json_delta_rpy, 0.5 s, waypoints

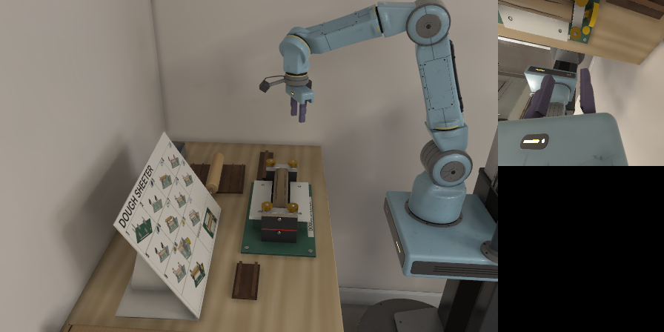R 495 -60 283, 0 0 -100, 43 -90 0, 42. Base. Camera 521 1126 783, 8 -86 -50, -100 -9 -1

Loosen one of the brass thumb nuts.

{"arm": {"position": {"x": -14.0, "y": -2.4, "z": -64.8}, "rotation": {"roll": -0.1, "pitch": 0.1, "yaw": -43.4}}}
